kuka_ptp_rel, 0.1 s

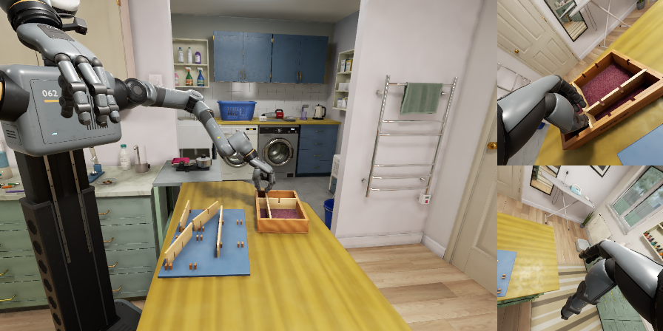R joints 60 73 -22 111 -107 96 -137, 517 -187 1318, 0 0 -100, 100 0 0, 96, tips 17 -13 122, 29 106 123, 6 107 125, -18 107 121. L joints 18 85 -50 107 34 -47 82, 544 454 963, -2 -2 -100, -88 -48 3, 15, tips 16 -31 123, 25 -63 125, 6 -63 125, -13 -40 67. Torso joints 789. Base. Camera 960 -422 1363, -46 84 -30, 87 49 2

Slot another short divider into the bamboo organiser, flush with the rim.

R: PTP_REL {A1 0.14, A2 -0.18, A3 -0.17, A4 -0.14, A5 -0.13, A6 0.03, A7 -0.01}
L: PTP_REL {A1 -1.62, A2 1.08, A3 0.44, A4 4.09, A5 -2.89, A6 -0.55, A7 1.75}
L: GRIP(14.6)
